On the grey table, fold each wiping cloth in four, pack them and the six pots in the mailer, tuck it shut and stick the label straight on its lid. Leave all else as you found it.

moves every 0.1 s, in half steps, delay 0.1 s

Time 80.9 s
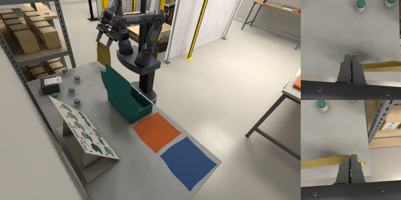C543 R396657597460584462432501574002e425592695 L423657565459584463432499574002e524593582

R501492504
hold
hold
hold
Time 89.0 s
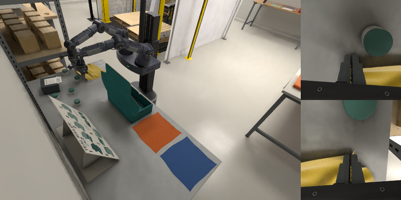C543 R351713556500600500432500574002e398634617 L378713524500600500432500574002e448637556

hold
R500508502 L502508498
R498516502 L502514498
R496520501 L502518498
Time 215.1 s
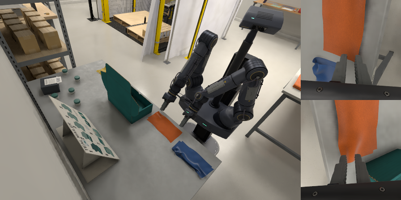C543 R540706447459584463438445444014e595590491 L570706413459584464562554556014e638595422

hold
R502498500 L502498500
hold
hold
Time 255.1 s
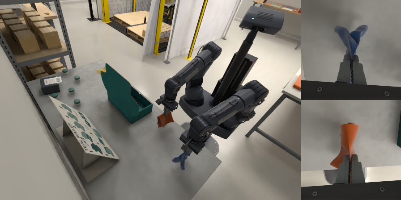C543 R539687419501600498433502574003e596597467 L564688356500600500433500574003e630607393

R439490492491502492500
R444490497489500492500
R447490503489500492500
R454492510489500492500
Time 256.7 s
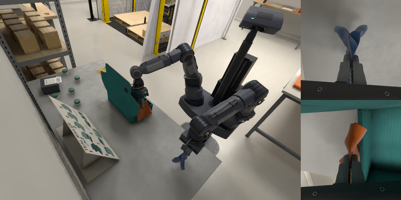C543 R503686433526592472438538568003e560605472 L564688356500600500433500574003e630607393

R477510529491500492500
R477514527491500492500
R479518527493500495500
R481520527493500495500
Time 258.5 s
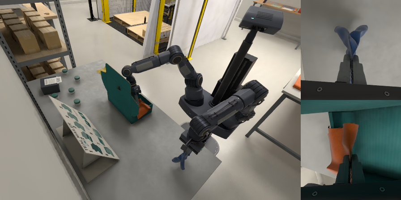C543 R495692442534587463442550564003e548612477 L564688356500600500433500574003e630607393

R482516523
R482516521496500497500
R485516520
R485520520496500497500
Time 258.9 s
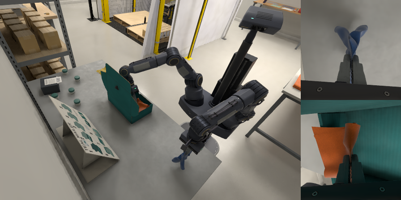C543 R491695446535585461443552563003e543616477 L564688356500600500433500574003e630607393

R487520518
R487522518498500498500
R489524516
R489528514
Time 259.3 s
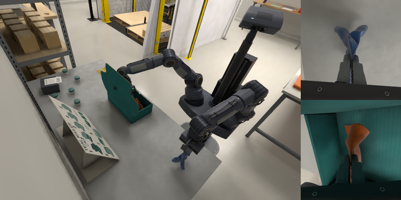C543 R488700450536584460444554562003e539620478 L564688356500600500433500574003e630607393

R490528512
R492528513
R492526511
R492526511
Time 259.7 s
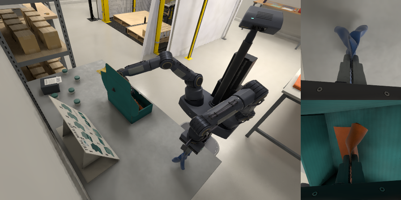C543 R485706453537584460444555562003e535624479 L564688356500600500433500574003e630607393

R494526509
R496522510
R499512506
hold
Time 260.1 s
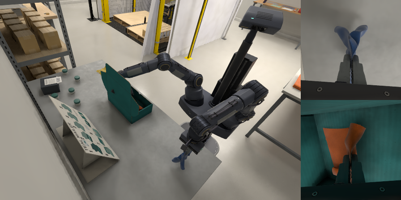C543 R484712455537584460444555562003e533628479 L564688356500600500433500574003e630607393

hold
R502498498500500500515
hold
hold
hold
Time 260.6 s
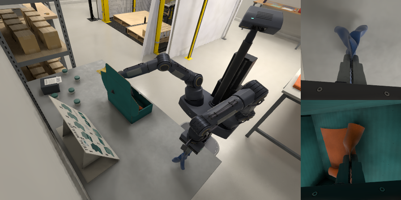C543 R483712455537584460444555562003e532628479 L564688356500600500433500574003e630607393

hold
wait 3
R495492507
R487486514
R487480518
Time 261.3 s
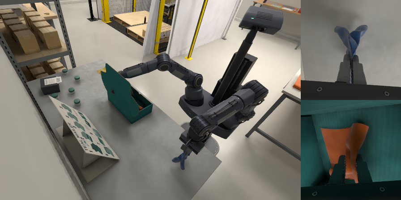C543 R483712456537584460444555562018e532628480 L564688356500600500433500574003e630607393

R487476518
R489472516502500502500
R491470517503500505500e502496498
R493466517507500507500
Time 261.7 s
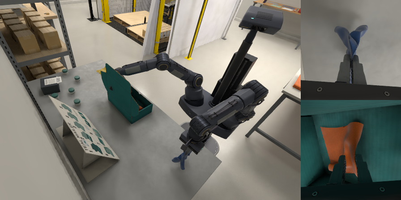C543 R479708459536584460444554562018e531629482 L564688356500600500433500574003e630607393

R493462517511500510500
R495456519511500510500
R497452520511500510500
R499446520512500510500
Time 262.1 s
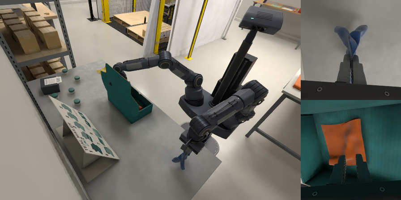C543 R478700463531588465441547566018e534624482 L564688356500600500433500574003e630607393

R501448518512500510500
R502466511
R503486505
hold
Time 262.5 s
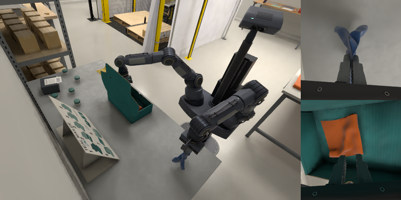C543 R477690467525593472438538569018e539619482 L564688356500600500433500574003e630607393

hold
hold
hold
R522474514507500507500 L515496505498500498500
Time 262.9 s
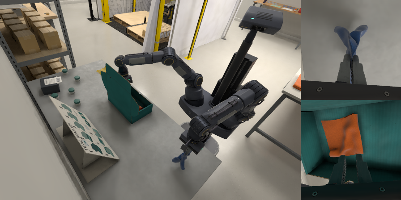C543 R477690467525593472438538569018e539619482 L564688356500600500433500574003e630607393

R544452526512500512500 L527492509496500497500
R560442530516500515500 L535490510494500497500
R560454530516500513500e578438509 L533492510495500495500
R560466526514500513500e575446513 L531494509495500495500
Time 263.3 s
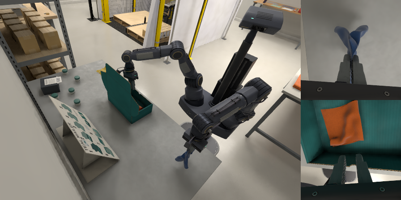C543 R486682471518596480435527571018e550608484 L569686357502600497433504574003e633604395

R563476525514500511500 L533494508495500495500
R569482522512500510500 L533492510497500495500
R574484521512500510500 L533492512497500495500
R578486519512500510500 L533492510495500495500
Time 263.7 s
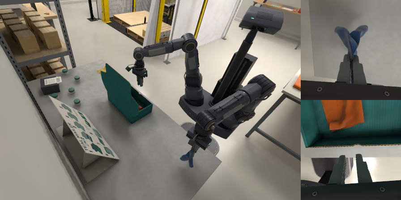C543 R499677476509599489434515574018e566597489 L575685359505600494433508574003e637601397

R579488515512500510500 L533492510495500495500
R575492511511500508500e551488608 L529492509495500495500
R574494508511498508500e522510648 L527494509
R556496507507498505500 L521494508496500497500
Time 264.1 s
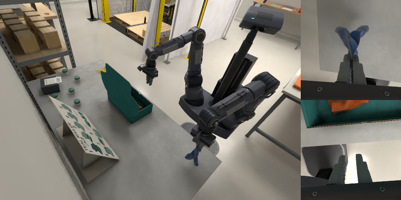C543 R515676479502600497433504574018e581591508 L582684361509599490433513573003e642598400

R528498505504500503500
R508498501
hold
hold
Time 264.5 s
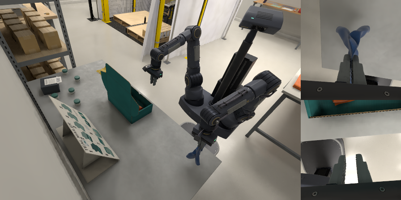C543 R520676480500600500433500574018e579595526 L583684361510599489433514573003e643597400

hold
hold
L504500501
hold
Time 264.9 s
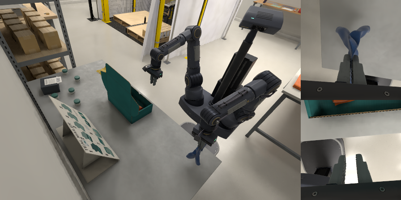C543 R520675480500600500433500574018e580595526 L583684362510599489433514573003e644597400

L504498501
hold
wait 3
B501495500
B502485500
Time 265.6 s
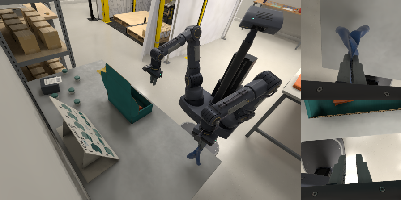C543 R520675480500600500433500574018e580595526 L584684362510599489433514573003e644597400

B503473500
B504462499
B506453499
B507444499
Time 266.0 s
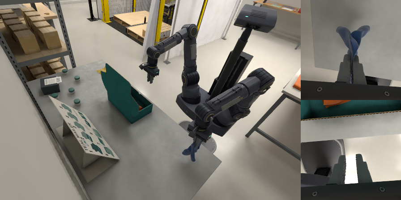C543 R513675486500600500433500574018e572595532 L576684368509599490433514573003e636597407

B508438499
B508434499
B508432499
B508431499
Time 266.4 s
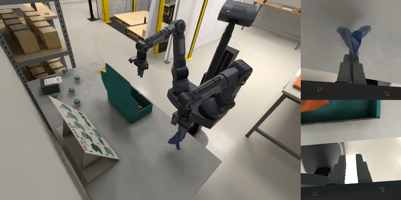C543 R493675503500600500433500574018e553595549 L556684385510599489434514573003e617597423

B508433499
B508438499
B507444499
B506450499
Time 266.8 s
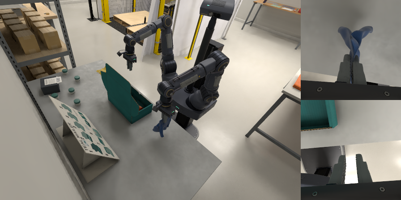C543 R472676523500600500433501575018e532595568 L535684404510599489434515574003e595597442

B505459499
B504469499
B502481499
hold
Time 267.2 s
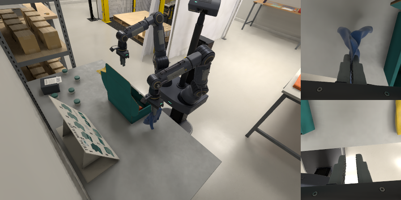C543 R458676535501600500434501575018e518595580 L521684416510599489434515574003e582597454

hold
hold
hold
hold
